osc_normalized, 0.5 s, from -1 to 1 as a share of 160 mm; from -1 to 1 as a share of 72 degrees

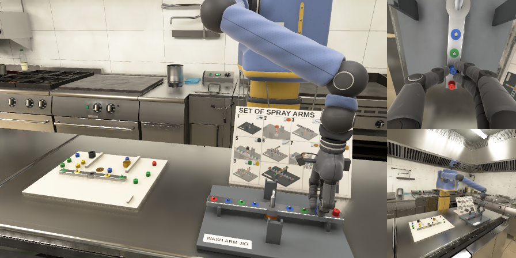R 868 46 85, 0 0 -100, -100 3 0, 7, tips 0 -15 177, 15 14 179, -15 14 178. Base. Camera 1563 -193 565, -92 -17 -36, -18 98 0

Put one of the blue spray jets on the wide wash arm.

[0.003, -0.004, 0.000, 0.000, 0.000, 0.000, 0.90, 0.000, -0.023, 0.006, 0.000, 0.027, 0.006, 0.000, 0.014, 0.003, 0.000, 0.000, 0.000]
